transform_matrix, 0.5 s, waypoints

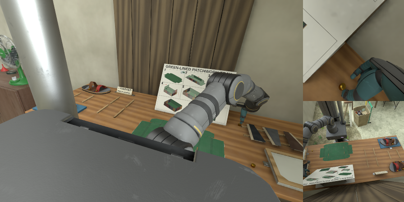R 621 -279 36, 0 0 -100, 99 -12 0, 18, tips 13 18 104, 13 61 106, 6 36 62. Base. Camera -205 -55 486, 84 31 -45, 36 -93 3
matrix: 0.121 0.993 0.000 0.621 0.993 -0.121 0.001 -0.279 0.001 0.000 -1.000 0.036; gripper: 0.018; thumb: 0.013 0.018 0.104; index: 0.013 0.061 0.106; middle: 0.006 0.036 0.062
base: 0.000 0.000 0.000

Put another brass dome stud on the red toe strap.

matrix: 0.121 0.993 -0.004 0.619 0.993 -0.121 -0.003 -0.277 -0.003 -0.004 -1.000 0.013; gripper: 0.014; thumb: 0.012 0.020 0.105; index: 0.012 0.059 0.106; middle: 0.005 0.036 0.062
